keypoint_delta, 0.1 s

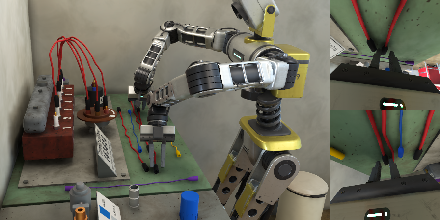R -88 583 1575, -8 84 54, -99 -1 -14, 23. L 1 584 1061, 3 84 -55, 100 0 6, 23. Base. Camera 608, 2 35 94, 100 -4 0

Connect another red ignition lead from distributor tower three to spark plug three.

R502506501497501499506501501 L501505500500501501500501501 B500500500
